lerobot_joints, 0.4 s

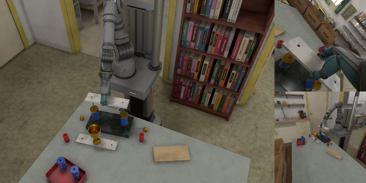R joints -48 -22 -34 136 -26 26 21, 405 82 1013, 3 4 -100, 98 20 3, 48, tips 13 7 105, 17 67 105, 3 68 105. Torso joints 530. Base. Camera 1100 560 1954, -63 -28 -73, -41 91 0
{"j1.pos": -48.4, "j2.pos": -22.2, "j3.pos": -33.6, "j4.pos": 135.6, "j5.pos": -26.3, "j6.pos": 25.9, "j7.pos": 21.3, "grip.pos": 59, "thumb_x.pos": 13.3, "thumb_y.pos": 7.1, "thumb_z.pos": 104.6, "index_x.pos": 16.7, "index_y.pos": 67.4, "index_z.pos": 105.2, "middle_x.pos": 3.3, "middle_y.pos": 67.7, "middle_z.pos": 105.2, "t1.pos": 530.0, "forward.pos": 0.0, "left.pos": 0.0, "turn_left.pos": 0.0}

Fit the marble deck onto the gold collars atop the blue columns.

{"j1.pos": -48.0, "j2.pos": -21.5, "j3.pos": -33.7, "j4.pos": 136.8, "j5.pos": -26.6, "j6.pos": 24.0, "j7.pos": 21.6, "grip.pos": 41, "thumb_x.pos": 14.9, "thumb_y.pos": 41.0, "thumb_z.pos": 96.6, "index_x.pos": 16.5, "index_y.pos": 45.2, "index_z.pos": 100.3, "middle_x.pos": 3.8, "middle_y.pos": 55.3, "middle_z.pos": 102.3, "t1.pos": 530.0, "forward.pos": 0.0, "left.pos": 0.0, "turn_left.pos": 0.0}
